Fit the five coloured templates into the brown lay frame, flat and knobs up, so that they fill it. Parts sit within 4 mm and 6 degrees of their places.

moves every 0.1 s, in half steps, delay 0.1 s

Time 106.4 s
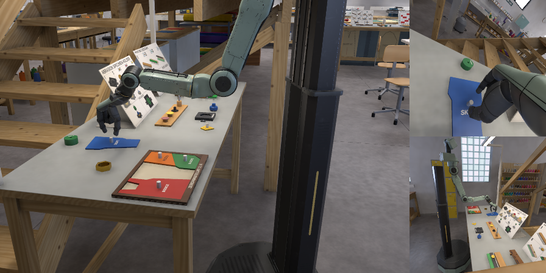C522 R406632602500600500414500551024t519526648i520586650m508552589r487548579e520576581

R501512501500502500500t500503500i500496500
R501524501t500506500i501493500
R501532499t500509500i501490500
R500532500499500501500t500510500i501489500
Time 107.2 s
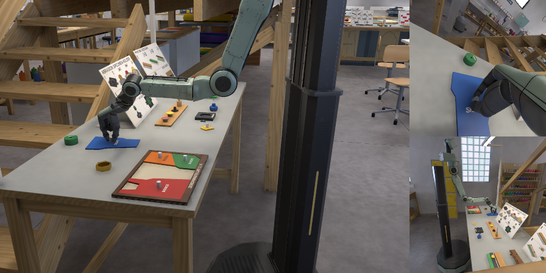C522 R406640602500600500415500552002t520541649i522571651m508552589r487548579e520576581

Rt501504498i501490497m500500496r500500496
Rt501508498i501490497
Rm500500496r500500496
Rt500509498m500500496r500500497
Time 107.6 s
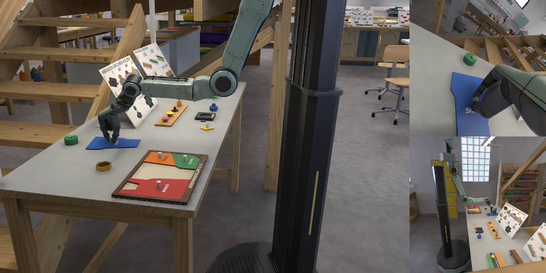C522 R406640602500600500415500552001t520539648i522568649m508552586r487549576e520576581

Ri501492498m500500496r500500497
Rm500500496r500501497
hold
Rm500500496r500501497
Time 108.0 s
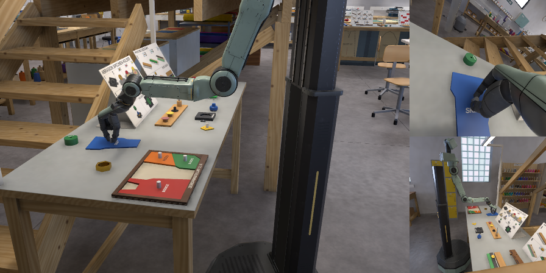C522 R406640602500600500415500552001t520540648i522568650m508552581r487549572e520576581

R500496500
R500490500m500501497r500501497
R500480500
R500474500
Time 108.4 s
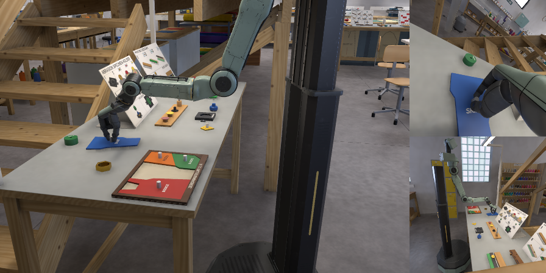C522 R406639602500600500415500552001t519540648i522568650m508553577r487550568e520576581

R500474500m500501499r500501499
R500478500
R499486499
R499492499
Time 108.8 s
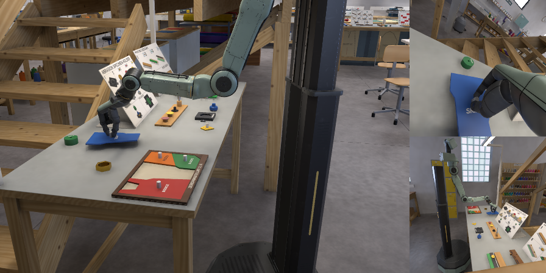C522 R406634602500600500415500552002t519540648i522568650m508554576r487551567e520576581

R500496500
hold
hold
R501490499
R501482499
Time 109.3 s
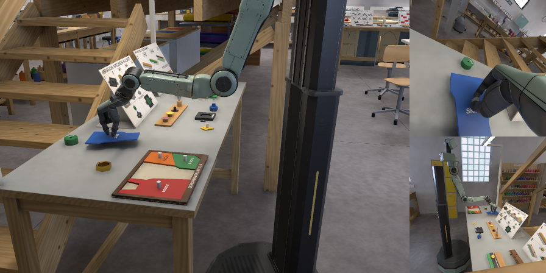C522 R406633602500600500415500552002t519540648i522568650m508554576r487551567e520576581

R506472494
R513464484500502500500
R528472466503504500500
R546488447503504500500
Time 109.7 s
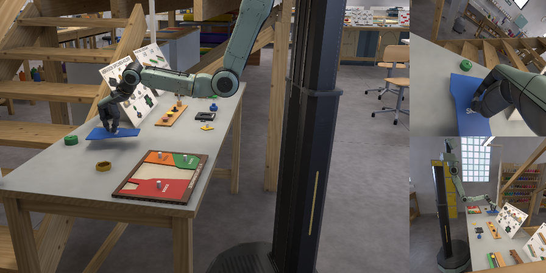C522 R407627601499600500415500553002t519540648i522568650m508554576r487551567e521576580

R563498427503506500500
R573498414503508500500
R578500409503508503500
R580500407503506503500
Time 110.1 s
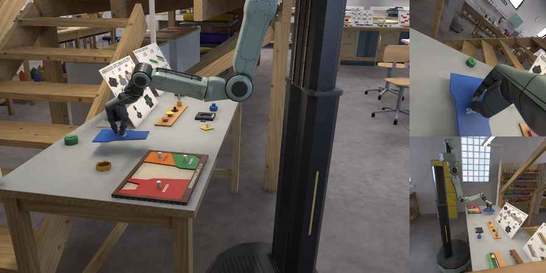C522 R420626586499600502418497557002t519540648i522568650m508554576r487551567e534579576

R581500406503506500500t502509498
R581500406501508499500
R578502409503508500500
R577502410503508500500
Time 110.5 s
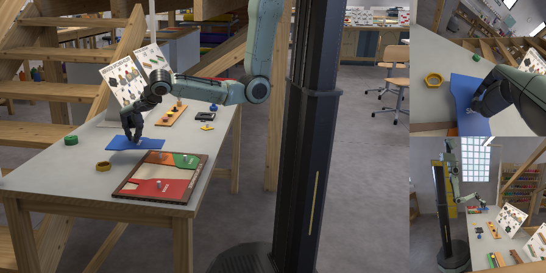C522 R438626565496600505421494561002t519540648i522568650m508554576r487551567e547581576

R576502412501506499500
R573500412500506500500
R564502423500506500500
R555506436501506499500
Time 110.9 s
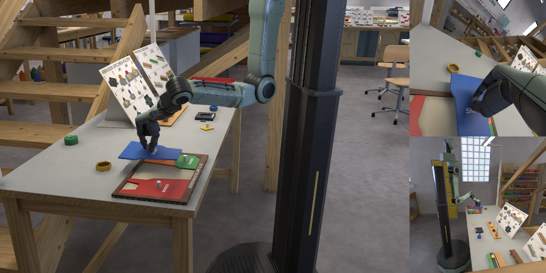C522 R455626546495600508425491565002t519540649i522568650m508554576r487551567e551581577

R538518456
R520534474
R508534489
R503522497
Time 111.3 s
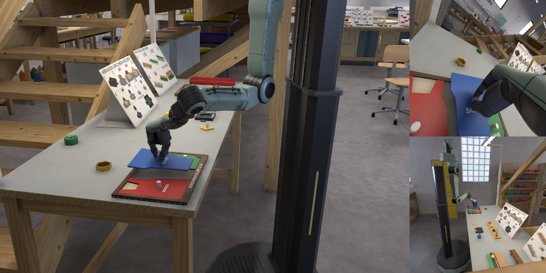C522 R464630536495599509427490567002t520540649i522568650m508554576r487551567e550581576

R501510499
hold
hold
hold
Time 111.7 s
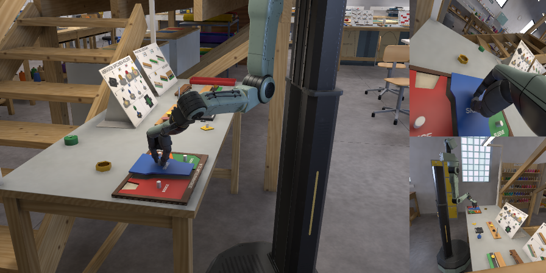C522 R464633535495599509426491567002t520540649i522568650m508554576r487551567e550581576

hold
R499506501
R499512501501498499500
R500514500
R500514500
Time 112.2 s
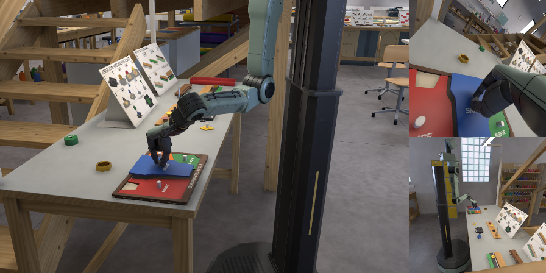C522 R464634535496600509426491567002t520540649i522568650m508554576r487551567e550581576

R500510497
R503504494
R504500493
R507500493
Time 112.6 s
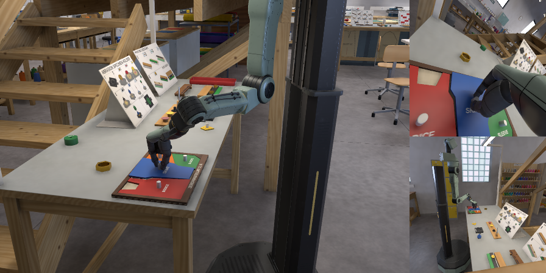C522 R464637535496599509426491566002t520540649i522568650m508554576r487551567e550581576

R506500494499500499500
R503502497496500499500
R500506500491500497500
R500508500490500496500
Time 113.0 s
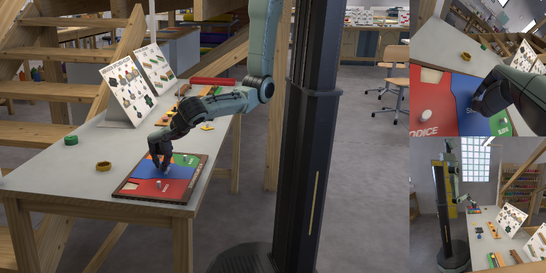C522 R465637534496600509426491567002t519541648i522569650m508554576r487551567e550581576

R499506501493500496500t502507498i502490497
R499506501
R499502501499500499500
hold
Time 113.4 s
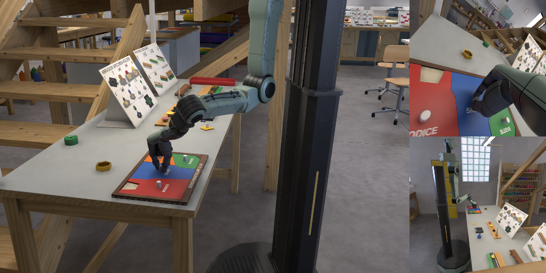C522 R465639534499600503426497567002t519541648i522569650m508554576r487551567e551581577

hold
R499502499
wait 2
R499502499500498500500t501504499i500495499
Rt500499500i500499500
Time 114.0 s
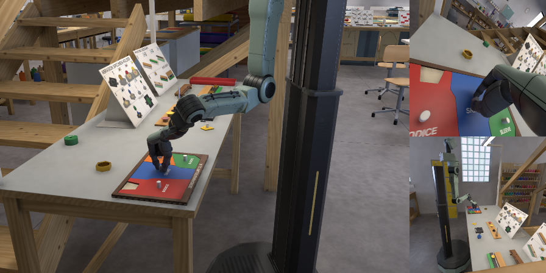C522 R465639534499600503426498567002t519540648i522568650m508554576r487551567e551581577

R500502500i500501500
hold
Rt500499500i500501500
R500500500500502500500i500501500
R500498500t501495500i500505500m500500501r500500501
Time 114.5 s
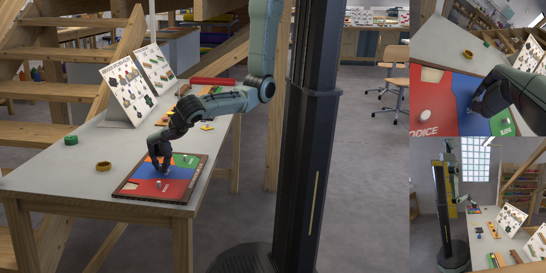C522 R465639534499600503425498566004t519539649i522570651m508554576r487551567e551581577

R500496500t501492500i499511499m500501504r500498506
R500492500t500490500i498512499m500498508r500497508
R499484501t500490500i498511500m500496507r500497508
R497462506t500494500m499499507r500499506
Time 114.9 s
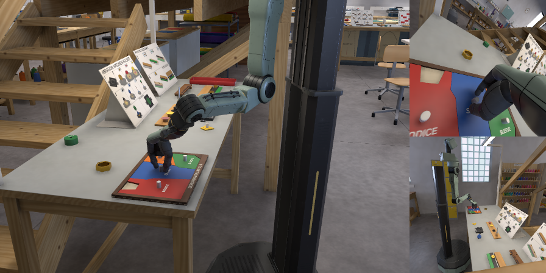C522 R465638534499600503426498567017t519531649i521579650m508554580r487549573e551581577

R493442513t500498500m499500506r500500504
R479440533500498500500m500501504
R464452554m500500503
R453474577500496500500r500500501
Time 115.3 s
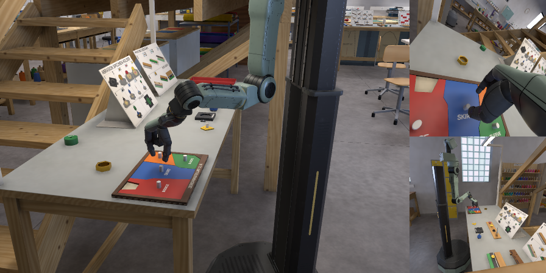C522 R462627538499600502425498566024t519526649i520586650m508552588r487548579e551581577

R446490592500494500500
R447498602
R452500604501496501500m500501500
R459500605500494503500
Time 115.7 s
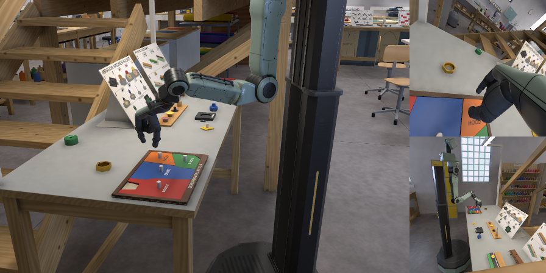C522 R451624557500600502423499564024t519526649i520586650m508552589r487548580e553581578

R466500606500494503500
R473500608501494501500
R485500609501494501500
R494502609503494503500
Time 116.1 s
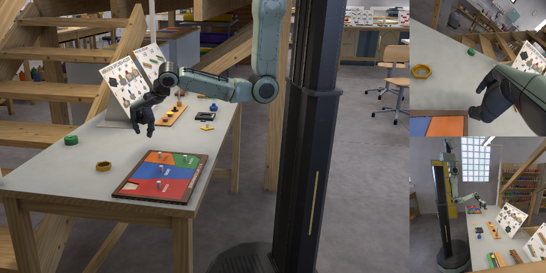C522 R443624581500600501420500560024t519526649i520586650m508553589r487548580e554581578

R508502606503494503500
R522500603501494501500
R535500599501494501500
R545502591501494501500
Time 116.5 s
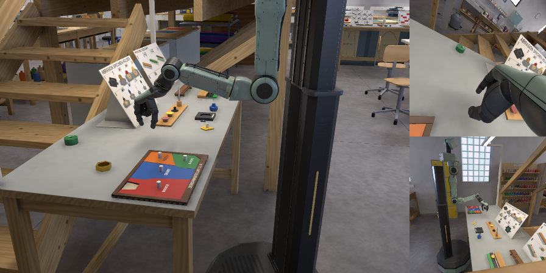C522 R445624604500600501417500556024t519526649i520586650m508553589r487548580e556581577

R556502586500494500500
R564500577501496499500
R570500569503496500500
R574502562501494499500
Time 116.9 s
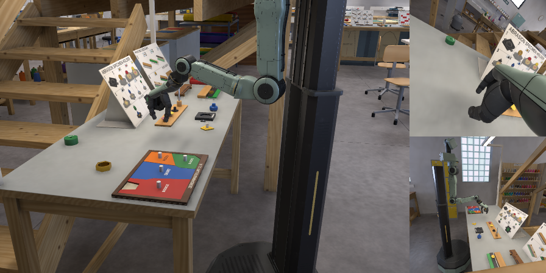C522 R455624622499600500415500552024t519526649i520586650m508553589r487548580e561580573

R577500556500496500500
R580502550500496500500
R581502546501496499500
R582502542500496497500
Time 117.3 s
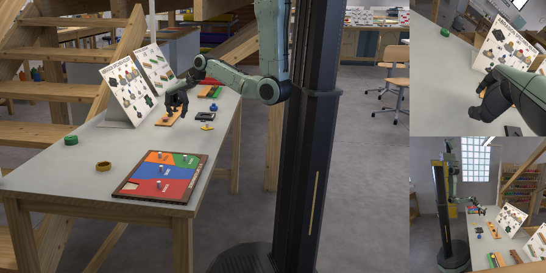C522 R474624636498600500412499548024t519526649i520586650m508553589r487548580e563579566

R582500536500496497500
R582502533
R584504532500498497500
R579512528500496497500
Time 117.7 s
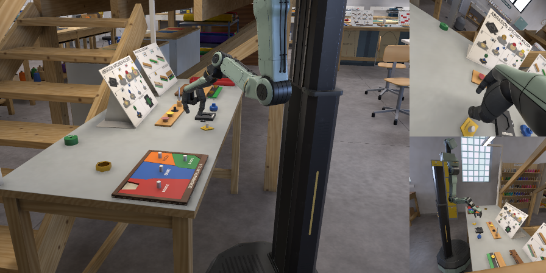C522 R490624644498600500411499546024t519526649i520586650m508553589r487548580e561579559

R555530518
R528542508
R511536503
R501522501
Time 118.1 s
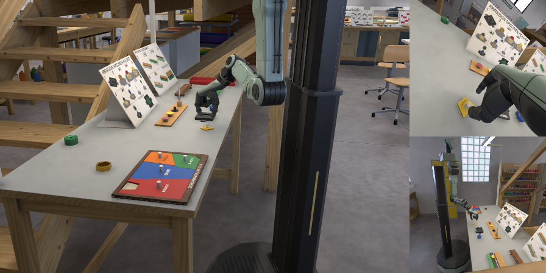C522 R504628649499600500410499544024t519526649i520586650m508553589r487548580e557579557

R500510500
hold
hold
hold
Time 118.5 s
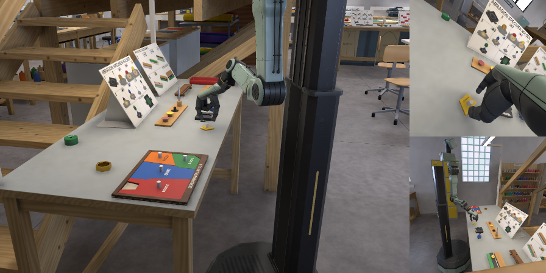C522 R505632649500600500410500544024t519526649i520586650m508553589r487548580e557579557

hold
R499512499t500502500i500496500
R499524499t500506500i500493500
R499528501t500509500i501490500
R499530501t500511500i501489500
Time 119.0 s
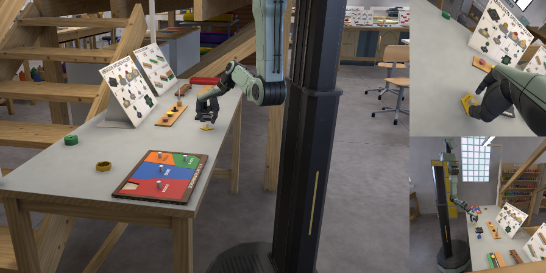C522 R505635649500600500410500544020t519528649i520583650m508553589r487548580e557579557

R500522500t500511500i501493500
R500512500t500510500i501494500
R500506500t500500499i500496499
Rt500503499i501491498m500500498r500500498
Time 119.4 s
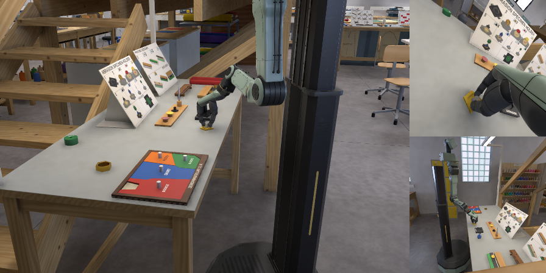C522 R505640649500600500410500544002t519541649i521572651m508553589r487548580e557579557

Rt501506497i502488496m500500496r500500496
Rt501509497
Rt501510497i501492497m500500496r500500496
Ri501492498m500500496r500500497
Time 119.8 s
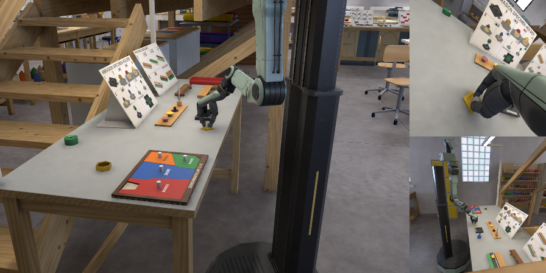C522 R505640649500600500410500544001t519540648i522568650m508553586r487548576e557579557

Rm500500496r500500497
Rm500500496r500501497
hold
Rm500500496r500501497
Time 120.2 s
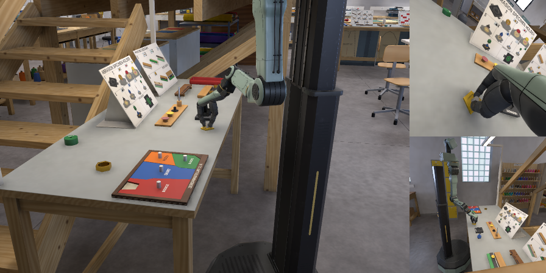C522 R505640649500600500410500544001t519540648i522568650m508553581r487549572e557579557

R500496500
R500490500m500500497r500501497
R500482500
R500476500
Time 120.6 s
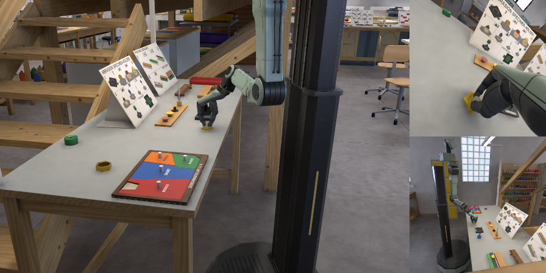C522 R505639649500600500410500544001t519540648i522568650m508553577r487550569e557579557

R500474500t502509498m500501499r500502499
R500480500
R500486500
R500492500
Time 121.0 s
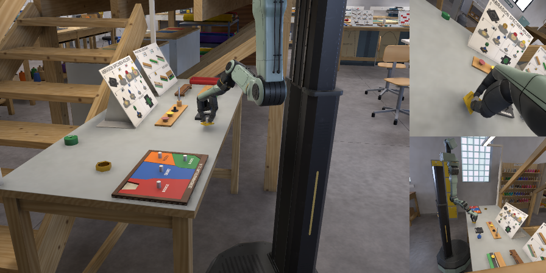C522 R505634649500600500410500544002t520541648i522568650m508554576r487552567e557579557

hold
hold
hold
R500492500
R500480500
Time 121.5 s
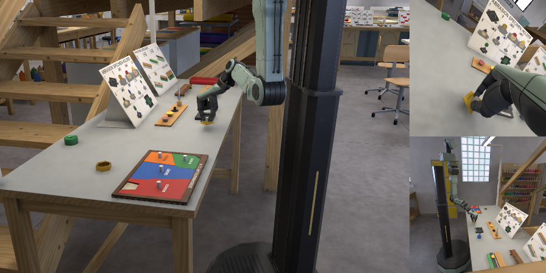C522 R505633649500600500410500544002t520541648i522568650m508554576r487552567e557579557

R494462497500496500500
R484448490500492500500
R464452476501486499500
R444468460500476497500
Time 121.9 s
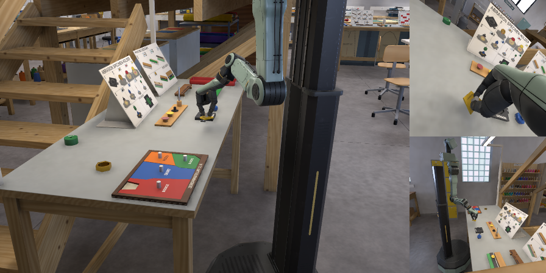C522 R504627648500600500410500543002t520541648i522568650m508554576r487552567e557579558

R424486443499466499500
R412496430499458499500
R409500422499454499500
R409500416499452499500
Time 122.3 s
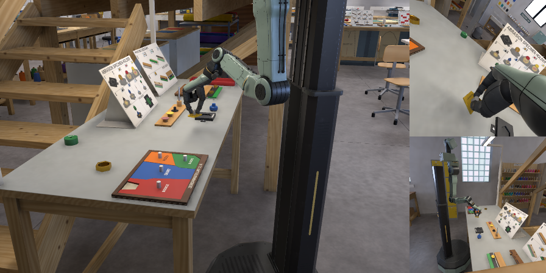C522 R490621638502600501403502523002t520541648i522568650m508554576r487552567e560579562

R411502408497452500500
R414502402496450499500
R418502398496446499500
R423500393496446499500
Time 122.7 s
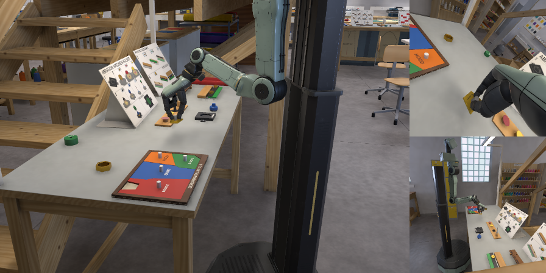C522 R468621616505600502402505482002t520541648i522568650m508554576r487552567e559580571

R431500388496446499500
R437502385496446499500
R444502380493446499500
R452500377493446499500
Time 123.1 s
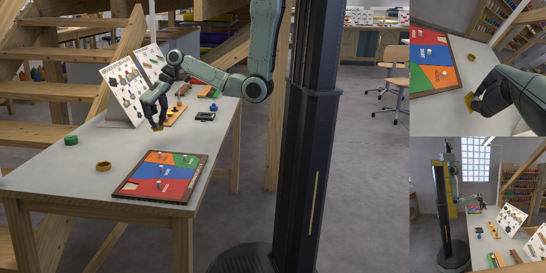C522 R453621592507600504417507444002t520541648i522568650m508554576r487552567e548581579

R461500375494446497500
R468500373494446497500
R475500372493446496500
R482500370493448496500
